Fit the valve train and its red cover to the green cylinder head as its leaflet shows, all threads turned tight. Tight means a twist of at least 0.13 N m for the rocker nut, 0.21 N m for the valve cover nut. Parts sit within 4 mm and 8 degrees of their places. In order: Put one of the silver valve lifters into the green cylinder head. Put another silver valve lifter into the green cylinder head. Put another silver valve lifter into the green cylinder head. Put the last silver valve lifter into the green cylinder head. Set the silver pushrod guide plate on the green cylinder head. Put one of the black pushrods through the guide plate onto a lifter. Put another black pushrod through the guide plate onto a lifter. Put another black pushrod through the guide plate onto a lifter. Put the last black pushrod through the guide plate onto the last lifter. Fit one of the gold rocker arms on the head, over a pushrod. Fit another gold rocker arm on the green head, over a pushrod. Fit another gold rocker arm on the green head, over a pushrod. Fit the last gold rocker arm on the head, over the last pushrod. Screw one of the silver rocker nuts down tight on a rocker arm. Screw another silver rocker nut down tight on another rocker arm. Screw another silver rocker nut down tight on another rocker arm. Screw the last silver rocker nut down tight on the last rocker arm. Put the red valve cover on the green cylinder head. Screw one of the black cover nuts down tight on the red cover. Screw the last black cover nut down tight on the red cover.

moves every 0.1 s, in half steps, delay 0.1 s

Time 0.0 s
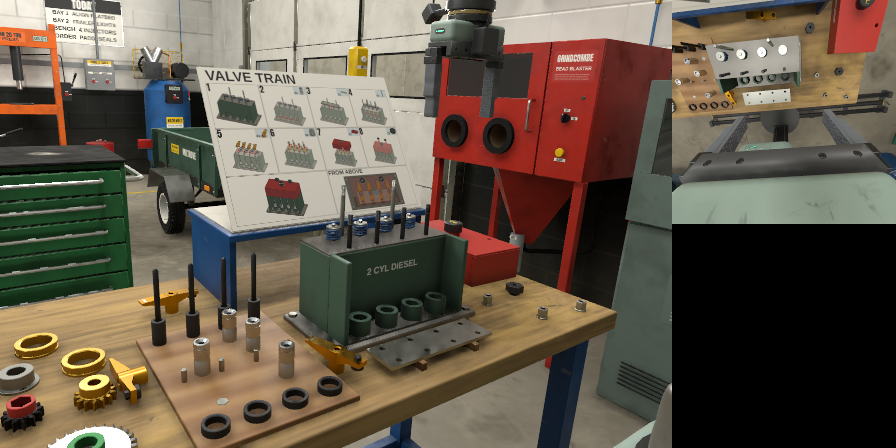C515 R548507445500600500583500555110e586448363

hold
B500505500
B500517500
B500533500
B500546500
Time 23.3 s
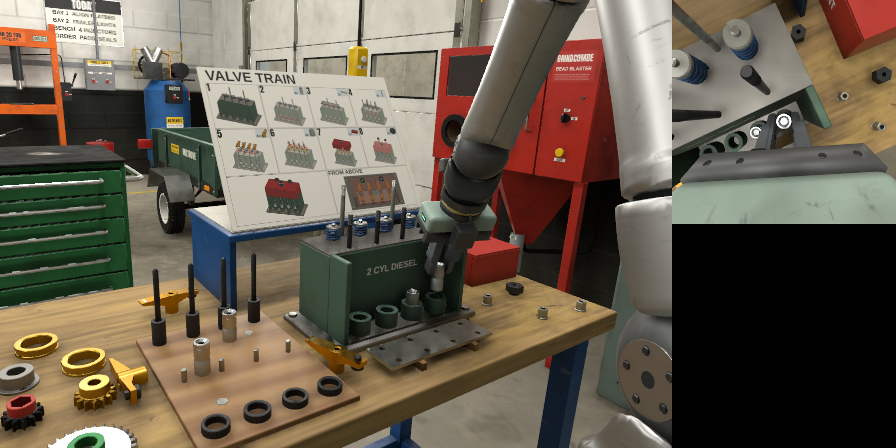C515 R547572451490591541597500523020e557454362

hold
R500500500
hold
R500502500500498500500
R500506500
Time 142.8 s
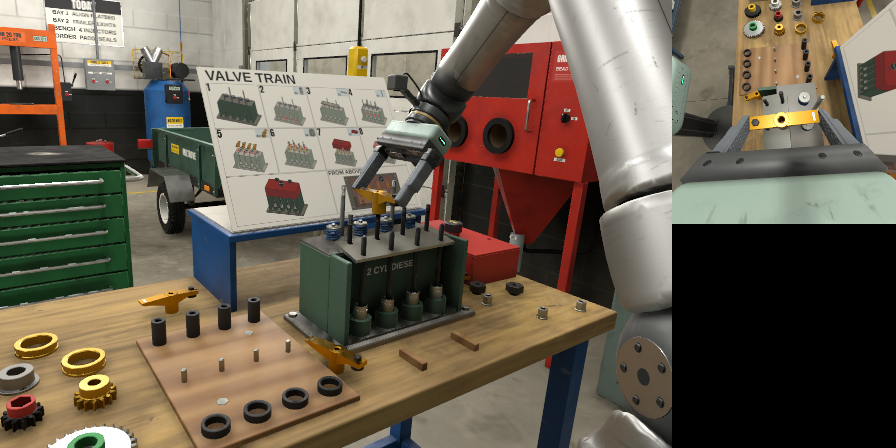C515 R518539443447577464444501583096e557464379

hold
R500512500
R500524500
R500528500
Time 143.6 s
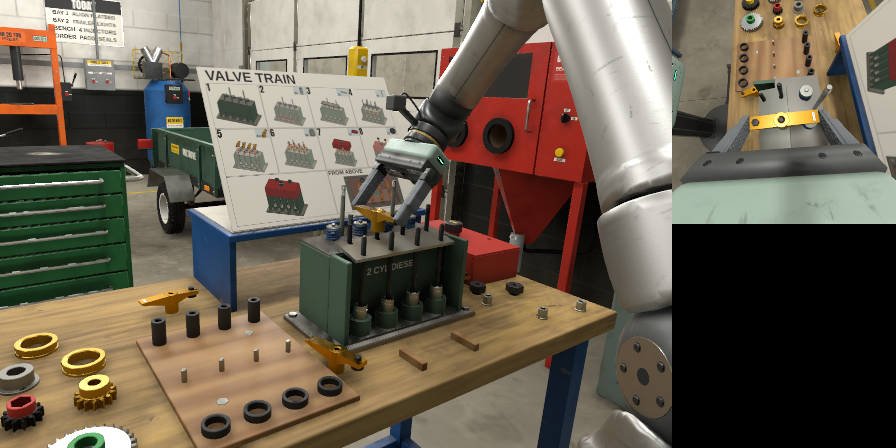C515 R518547443447577464444500583096e557466381

R500516500
R500510500
R500506500500500500510
R500502500500500500508
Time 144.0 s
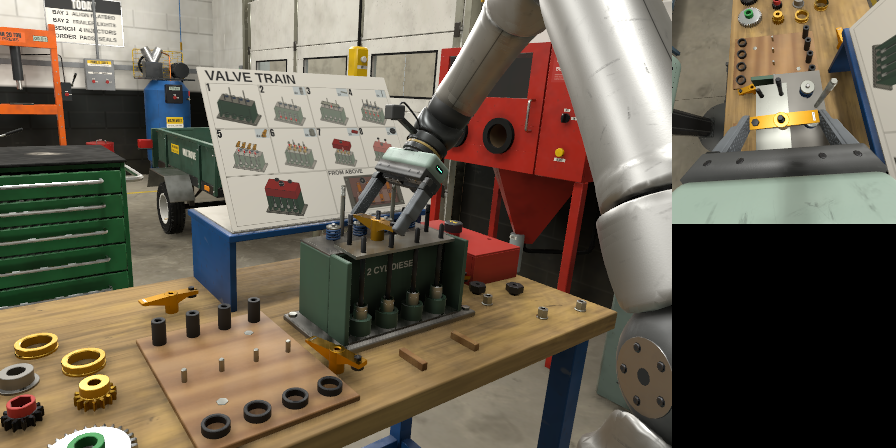C515 R518550443447577464444500583097e557467382

hold
hold
R502496501
R512482507
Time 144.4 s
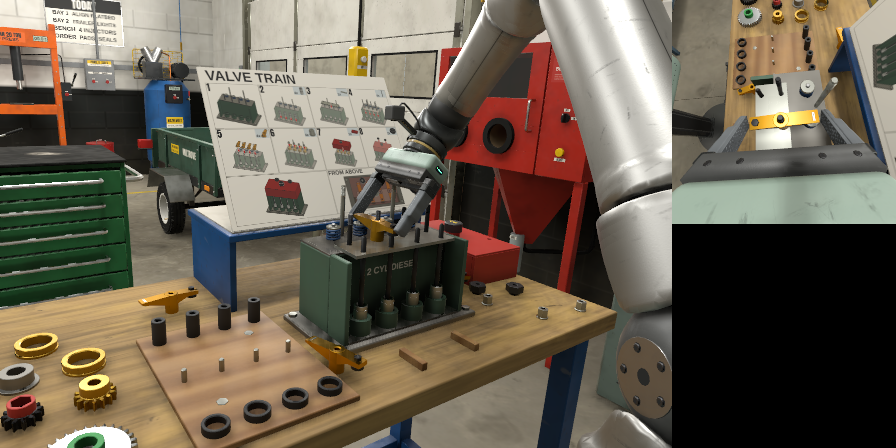C515 R518550443447577464444500583104e557467382

R527464508500500500493
R537452491503502492500
R547450475505506484487
R562456495508510476500
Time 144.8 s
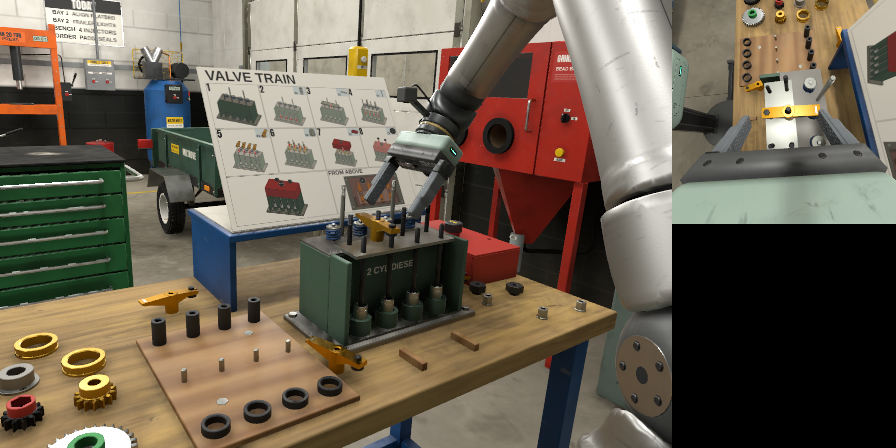C515 R525542442450580466445501584085e559464379

R579470532509512472492
R578486562509510474500
R570500579509508479489
R563518586509508479500
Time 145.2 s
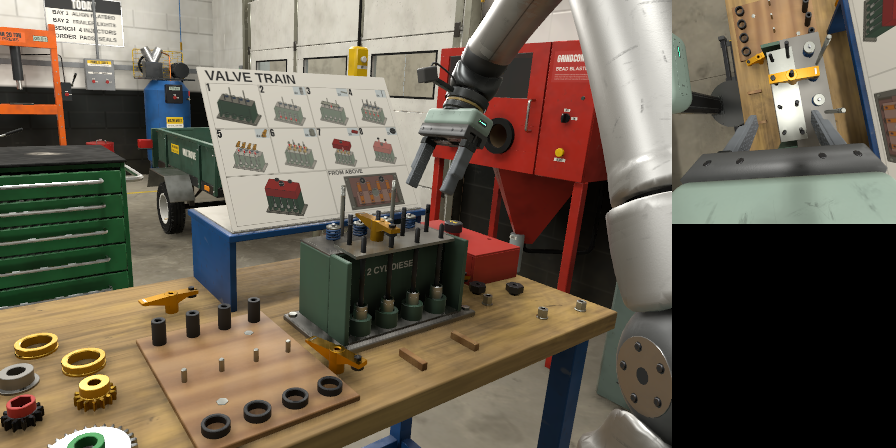C515 R541536451464590476453505588066e560461375

R558534585511510476490
R550554576513510477500e486540547
R539574568513510477491
R526588555514510478500
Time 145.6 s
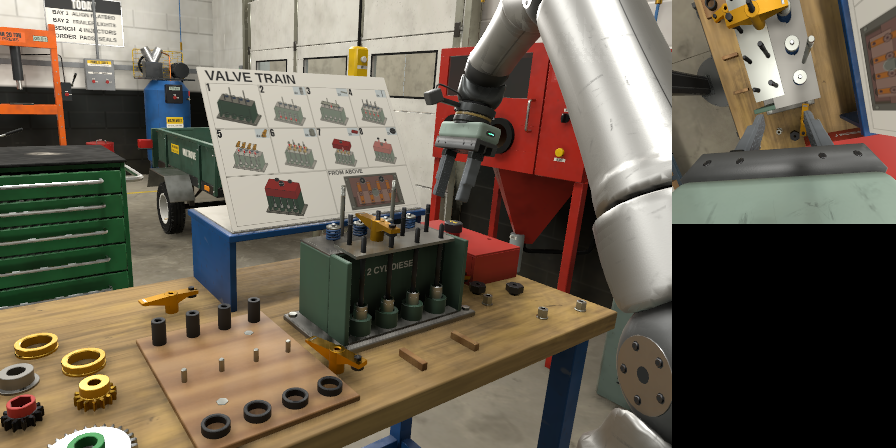C515 R553545468479597485461506592047e559471387

R518596542513510480492
R514600534513510480500
R511598531512510481495
R508580526511506486500
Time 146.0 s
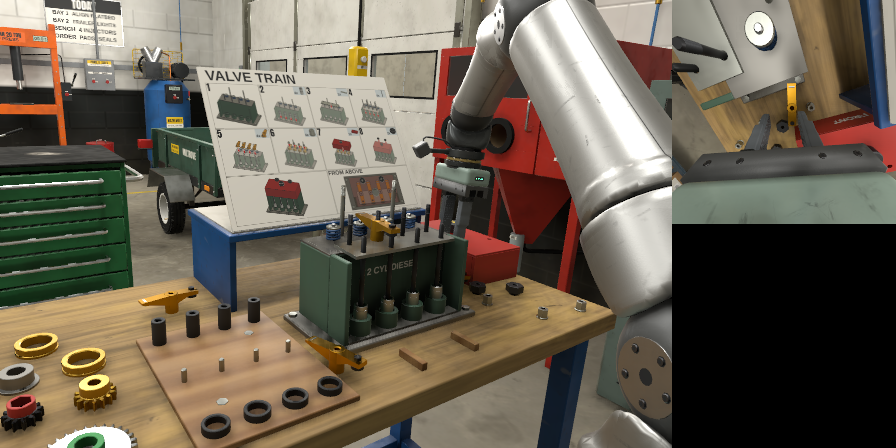C515 R558566478494600495468503595033e555478394

R505560519509504489500
R503530510
R499510502
hold
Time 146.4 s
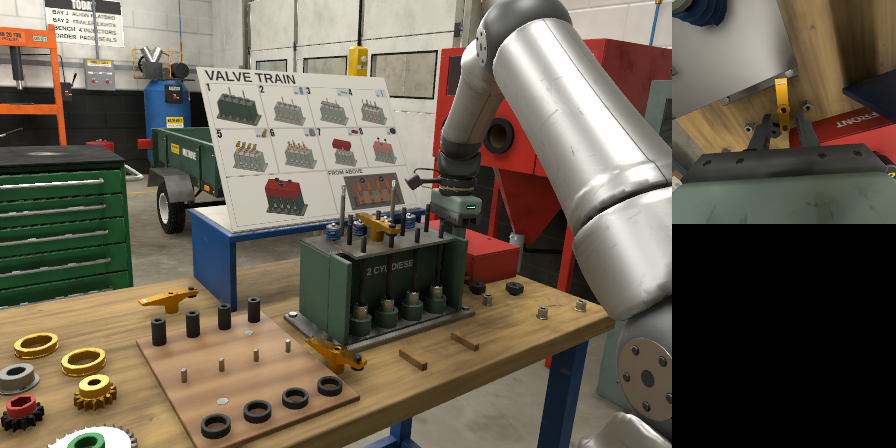C515 R559577481500600500471500596034e552484398

hold
R498514499500502500500
R500530497
R498538499
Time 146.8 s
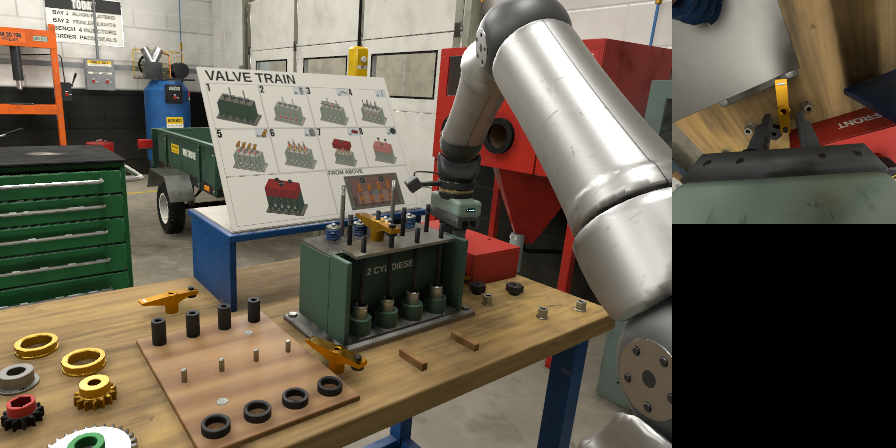C515 R559579481500600500472500596034e552484398

R500534500
R500532500
R501530498
R502518501
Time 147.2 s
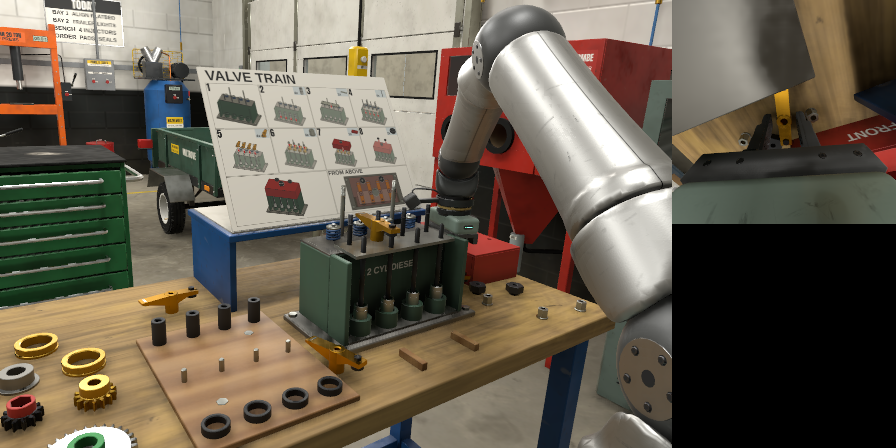C515 R559587481500600500472500596034e552487400

R500504500500500500466
hold
R500500500
hold
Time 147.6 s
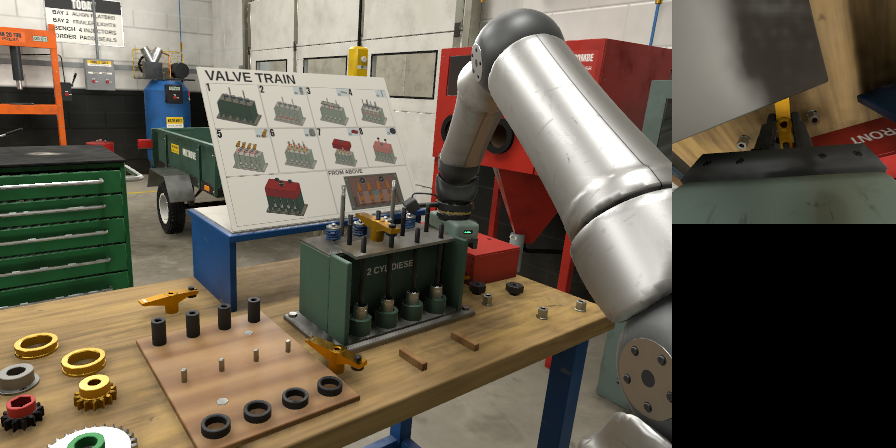C515 R559588481500600500472500596021e552488401

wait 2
R500496500
R500478500
R500454500500504500500e494482485
R500430500500520500500e489474479
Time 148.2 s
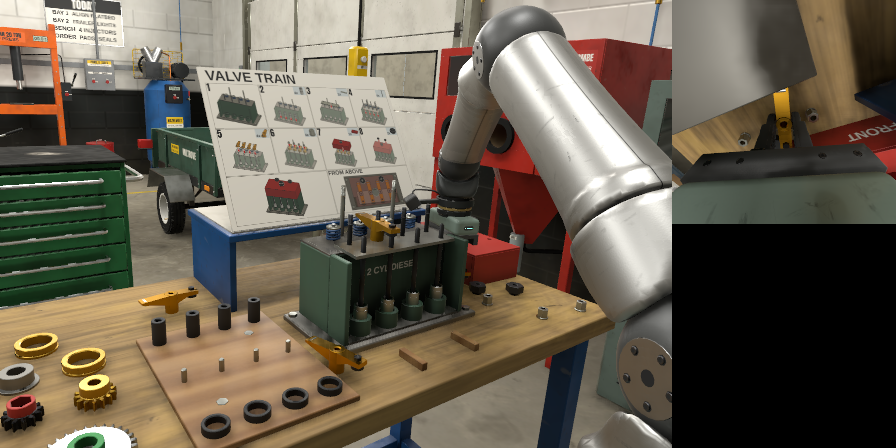C515 R559585481500600500472500596021e552487400

R500414500500536500500e490472477
R500404500500546500500
R498402499500550500500
R495400494500552500500
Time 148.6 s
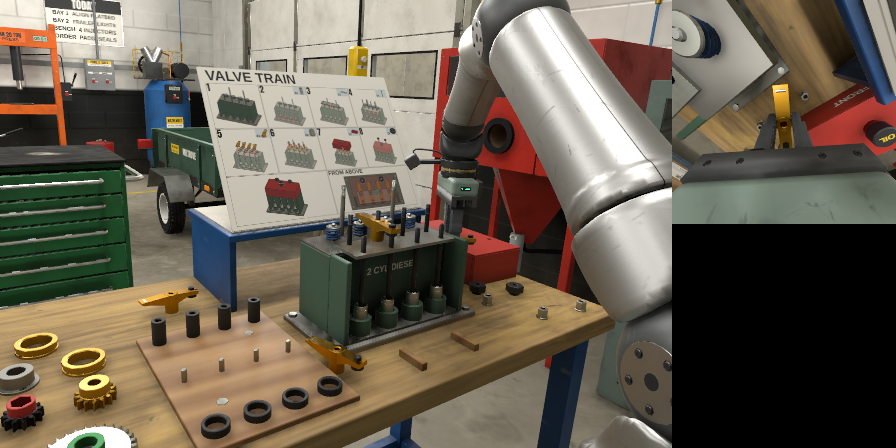C515 R559565481500600500501500600021e550481395

R490402487500554500500
R481408473500558500500
R470416460500562500500
R458434443498562499500
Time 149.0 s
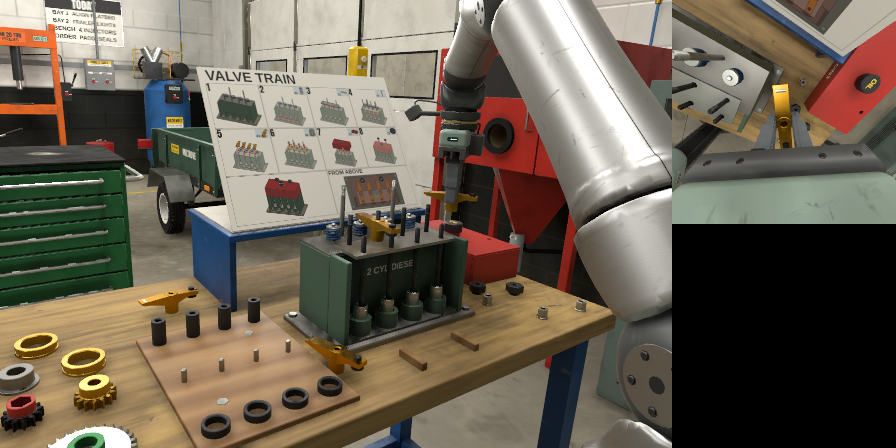C515 R556544476500600501544499590021e547473388

R449454431497560500500
R448470430499552502500
R454480435500544500500
R469502459498528499500
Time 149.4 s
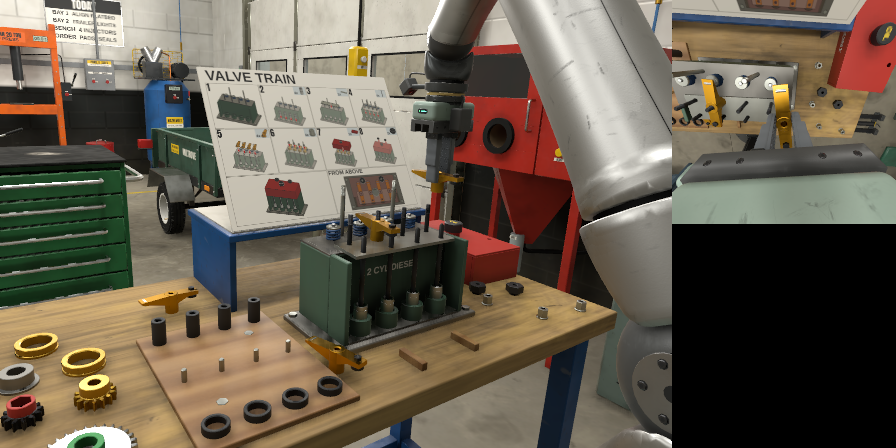C515 R545535462500600501577500564021e542463374

R486520482498512499500e486498489
R497518498499504502500e490502500
hold
R501500498500500500500
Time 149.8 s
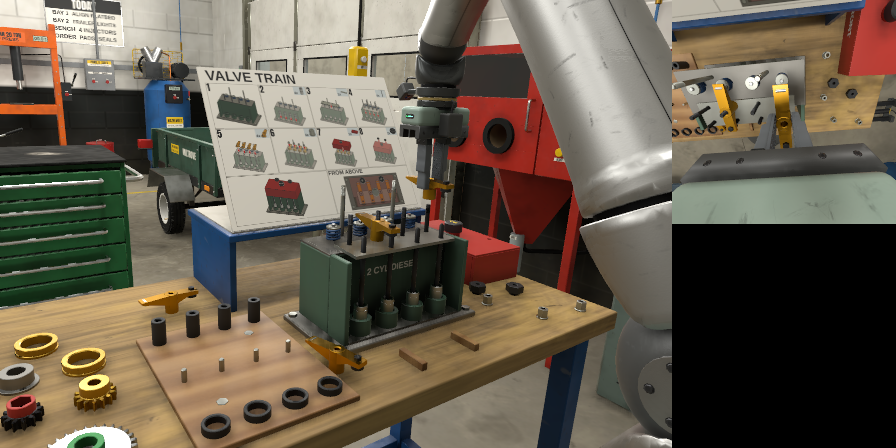C515 R542537458500600500583500556021e539461369

hold
hold
R499502502
R499506502
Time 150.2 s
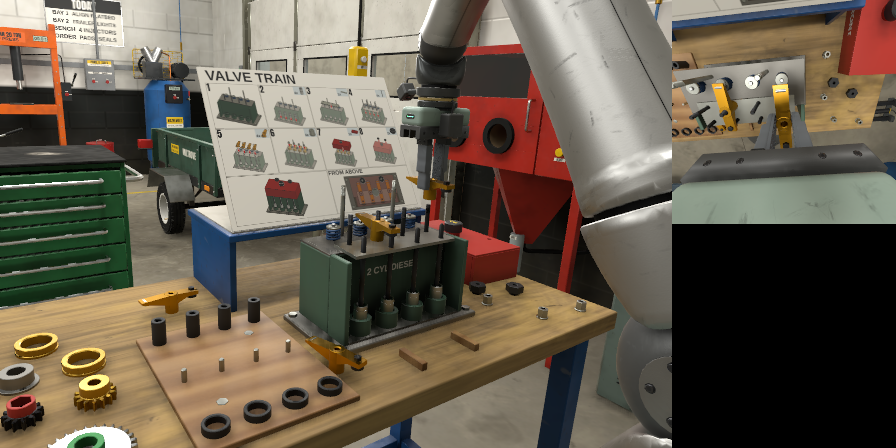C515 R542537457500600500583500556021e539461369

R500508500
R500510500
R500510500
R500508500
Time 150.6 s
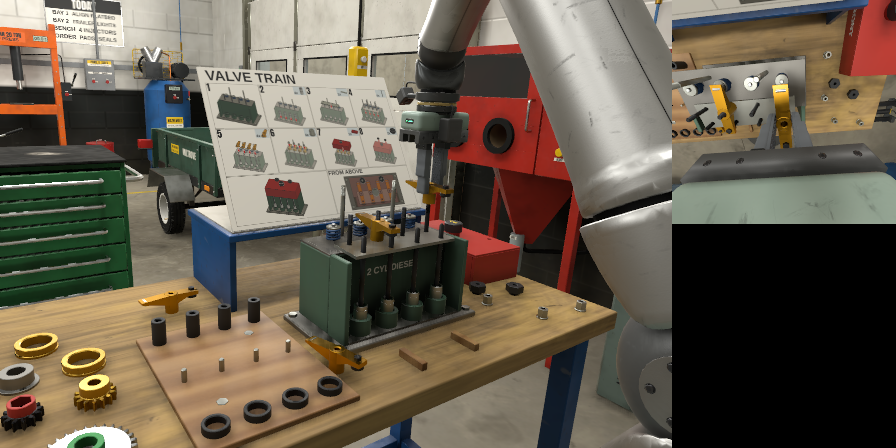C515 R542539458500600500583500556021e539461369

R500508500
R500508500
hold
hold
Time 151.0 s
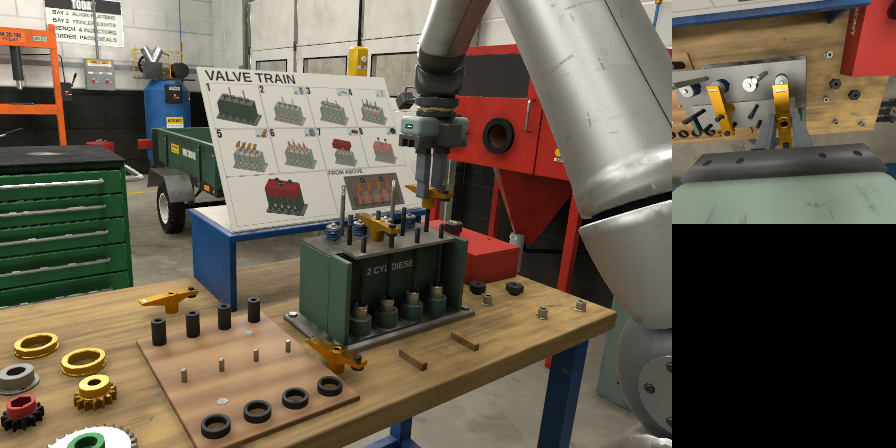C515 R542541458500600500583500556021e539461370

R500500500
hold
R500502500
R500512500
R500522500
R500528500
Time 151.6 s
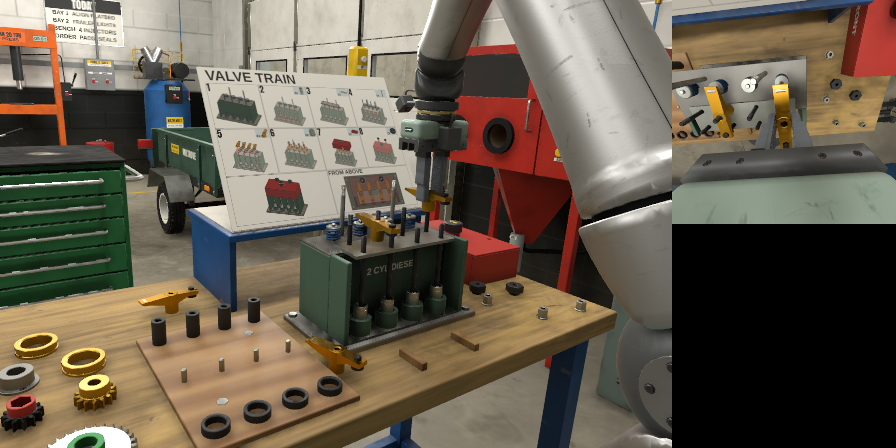C515 R542543458500600500583500556021e539462370

R500528500
R500526500503500500500
R500524500
R500520500500500500500
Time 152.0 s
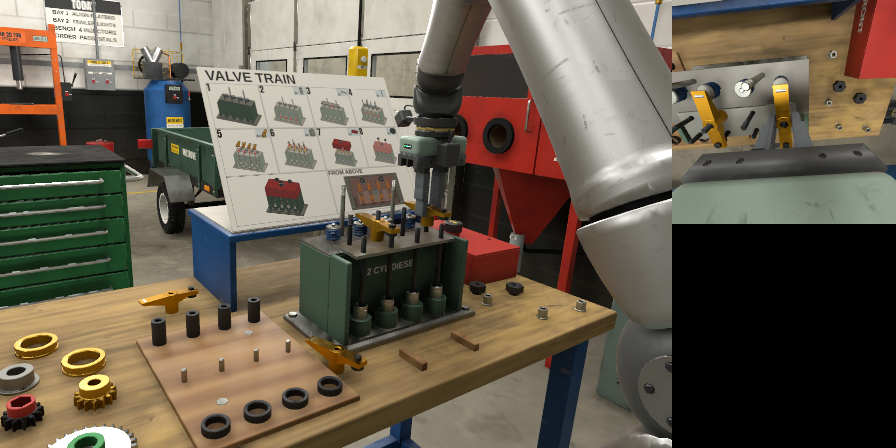C515 R542549458500600501583499556021e538463371

R500518500
R500510500
R498506499500500500510
R500506500500500500509
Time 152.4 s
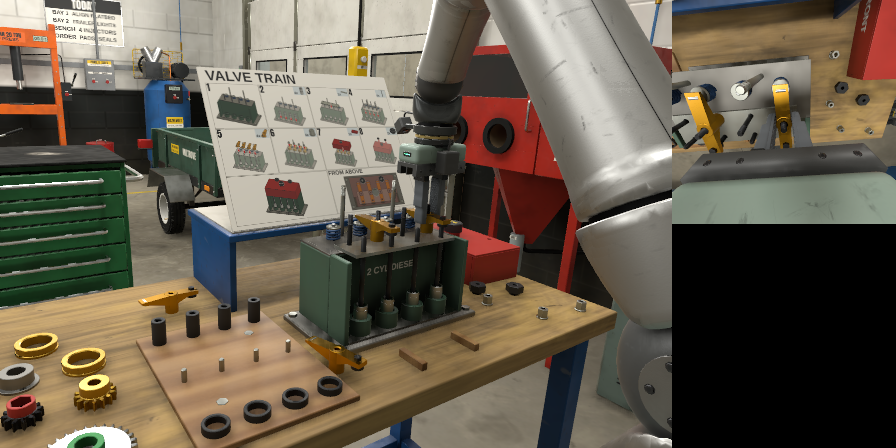C515 R542552458500600501583499556021e538463372

hold
hold
R500496500
R500476497
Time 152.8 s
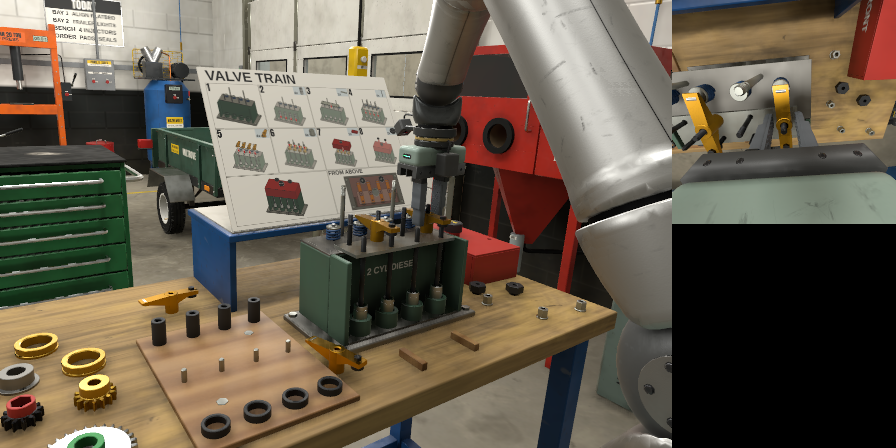C515 R542553458500600501583500556030e538463372

R503456490
R509460462502498501500
R515474431504494505500
R519484409505492506500
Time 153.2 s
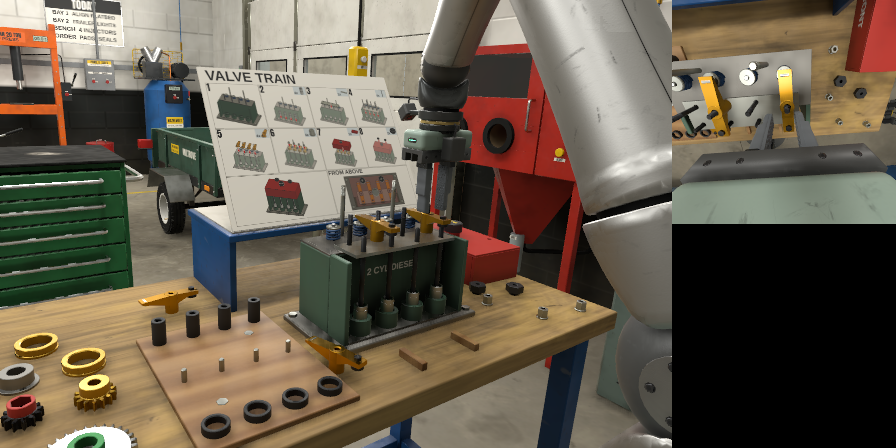C515 R543545452499600502582500557030e540459367

R518494401505490506500
R500508402507488508500
R479522406507488508503
R458538417505490506500
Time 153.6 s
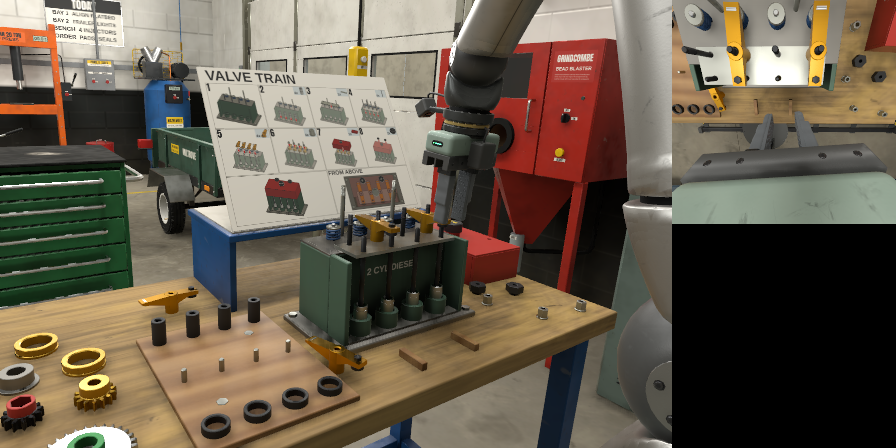C515 R544545430493599507577501563030e551449347

R441550432505490506500
R429556448506490505500
R424560457506492505500
R421562462505492506500
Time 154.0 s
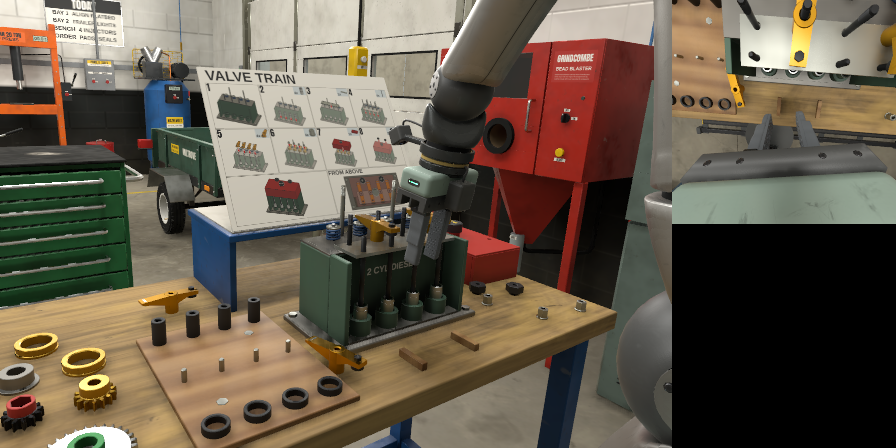C515 R531557416488599511572501569033e555446338

R421562465505492506500
R421560465508492506500
R426558466508492506500
R438548473505494504500
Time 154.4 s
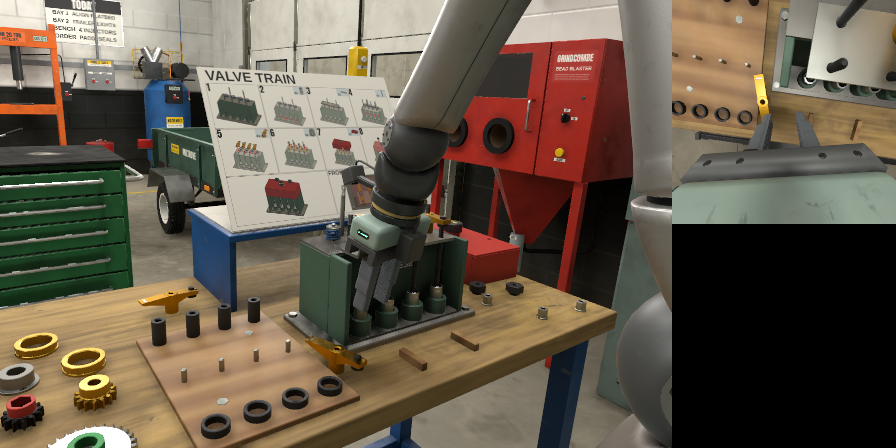C515 R513571408483597515568500573033e548448341

R455534480503494502500
R476516489
R494504495500500503500
hold
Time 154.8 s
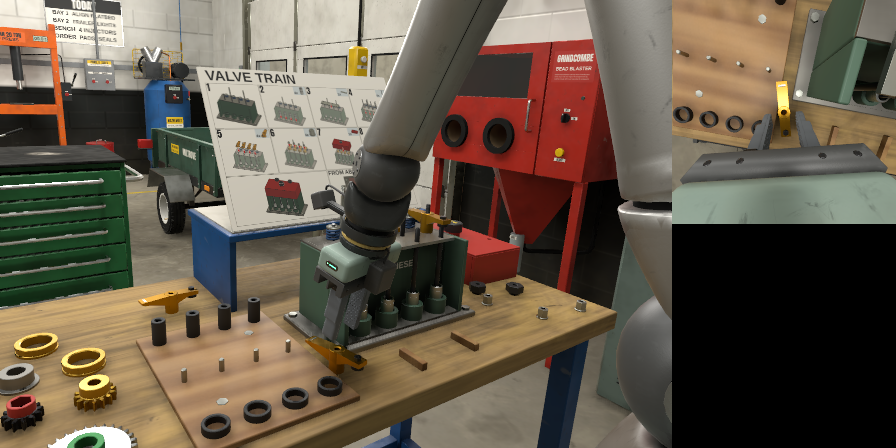C515 R505577404481597517565500576033e542450344

hold
R499514502
R498530503e477512520
R496536505
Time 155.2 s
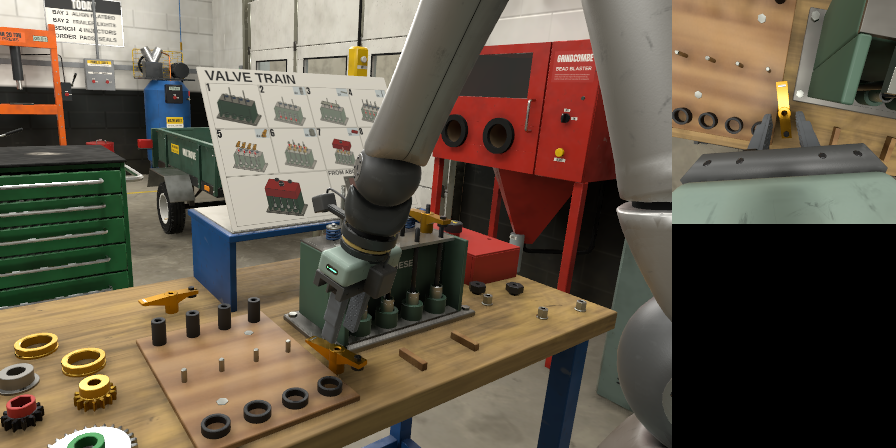C515 R505579404480597517566500575033e542450345

R498534503
R498532503
R498528503
R499516502
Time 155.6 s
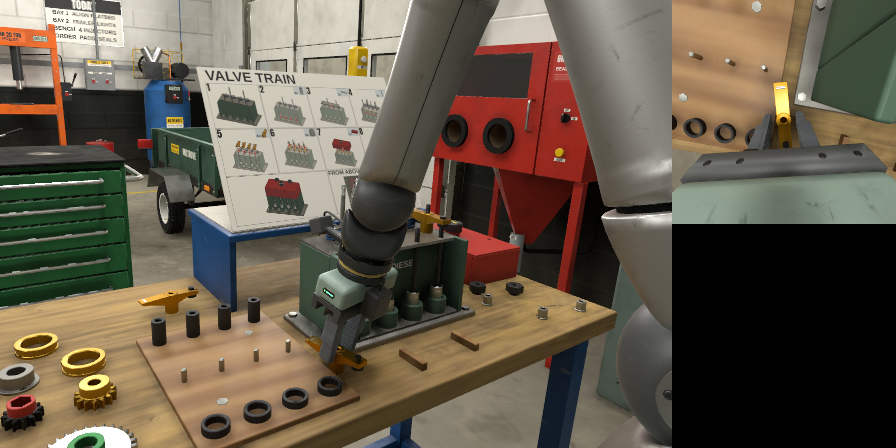C515 R504587405481597517566500575033e537453351

hold
hold
R500500500500500500467
hold
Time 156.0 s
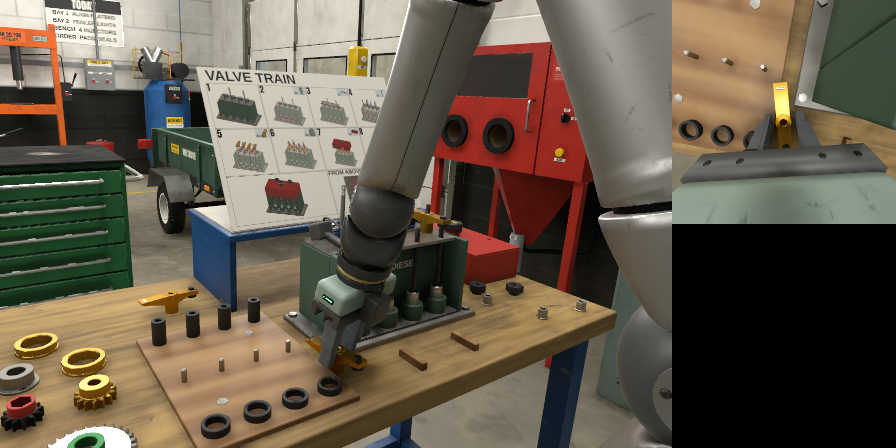C515 R504588405480597517566500575033e537454353

hold
hold
R500496500
R500478500
R500454500
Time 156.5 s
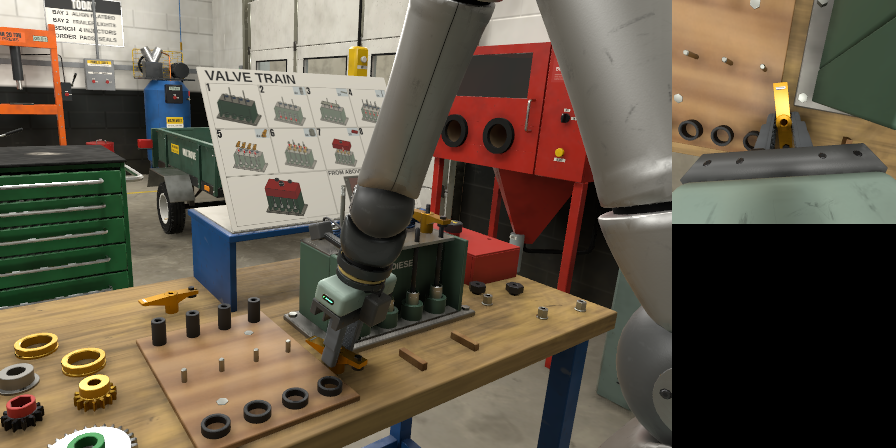C515 R504588405480597517566500575021e537454353

R500434500500502500500
R499420502500504500500
R500410500500508500500
R502404501498508499500
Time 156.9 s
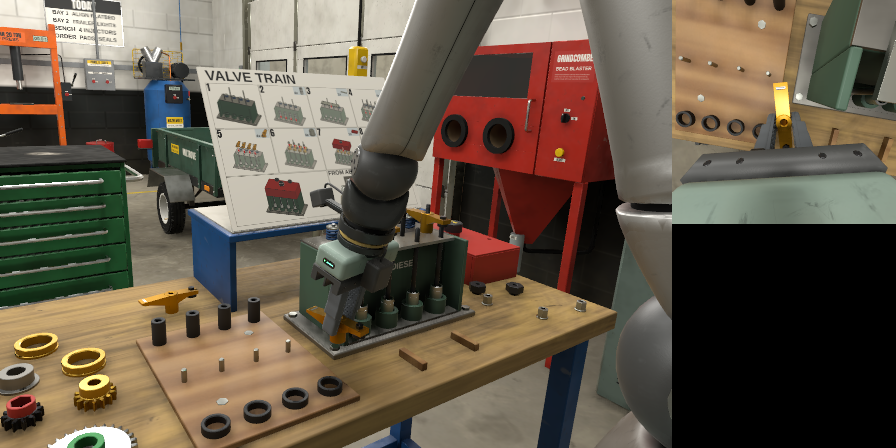C515 R504574405480597517567500574021e542449342

R506402509500508500500
R511406519500510500500
R519416535500512500500
R528426552501512498500
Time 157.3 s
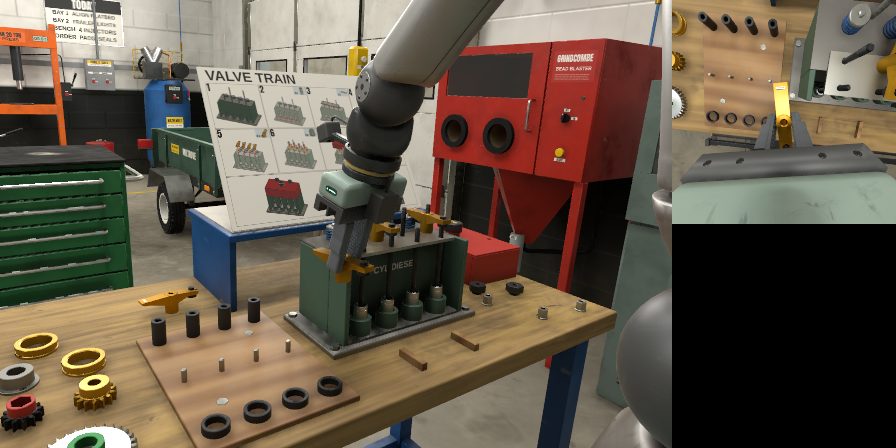C515 R505553407482597518572500570021e555446332

R537442566500510500500
R543458576500508500500
R547470584500508500500
R548478585500508500500
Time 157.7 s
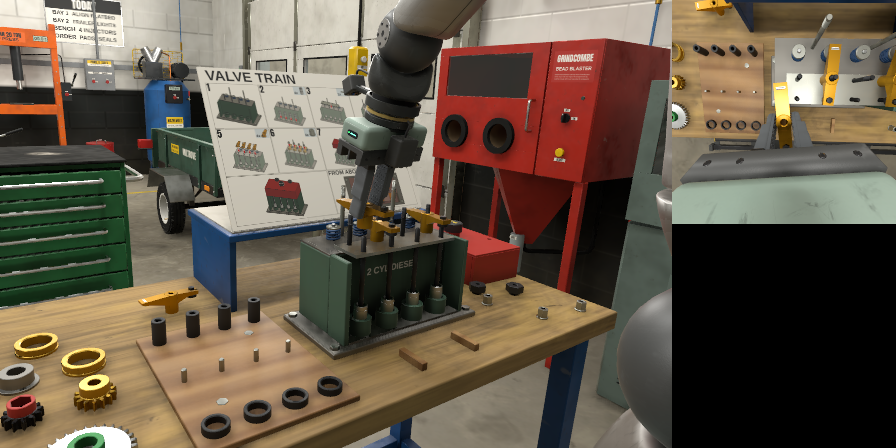C515 R513539421483597520577500564021e556446333

R548482585501508498500
R548484585501508498500
R546488578502508501500
R539494568502506501500e472520547
